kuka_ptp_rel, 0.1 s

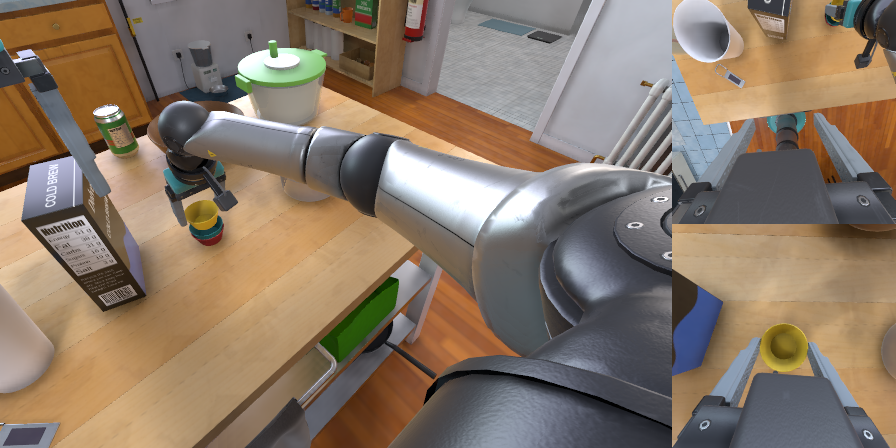R joints 60 27 -59 63 -132 71 -148, 596 -188 78, 38 -1 -92, -3 -100 0, 63. L joints 104 15 -82 86 -77 102 -107, 400 -16 332, 0 0 -100, 0 -100 0, 80. Torso joints 381. Camera 70 -54 532, 52 -47 -71, -67 -74 0

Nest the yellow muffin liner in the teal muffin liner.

R: PTP_REL {A1 -0.37, A2 -0.37, A3 -0.23, A4 -0.94, A5 -0.15, A6 -0.95, A7 -0.21}
R: GRIP(62.0)
